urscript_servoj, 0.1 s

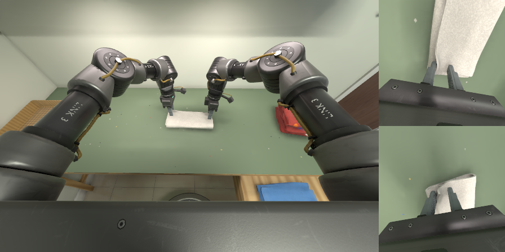R joints 94 2 -129 58 -58 33 67, 608 -120 813, -15 7 -99, -98 11 16, 29. L joints 93 -3 -133 47 -58 38 -128, 635 106 813, -12 -7 -99, -99 10 11, 28. Torso joints 697. Base. Head 0 54. Camera 123 0 1383, 58 0 -81, 0 -100 0
servoj([1.6468, 0.0405, -2.2594, 1.0107, -1.0121, 0.5783, 1.1720]) # right
rq_move(188) # right
servoj([1.6167, -0.0529, -2.3190, 0.8175, -1.0106, 0.6586, -2.2358]) # left
rq_move(190) # left
set_torso([0.697])
set_base([0.000, 0.000, 0.0000])
set_head([0.0012, 0.9509])

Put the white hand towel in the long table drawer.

servoj([1.6518, 0.0472, -2.2521, 1.0172, -0.9994, 0.5443, 1.1758]) # right
rq_move(172) # right
servoj([1.6196, -0.0568, -2.3190, 0.8083, -1.0003, 0.6442, -2.2334]) # left
rq_move(171) # left
set_base([0.000, 0.000, 0.0003])
set_head([0.0027, 0.9499])
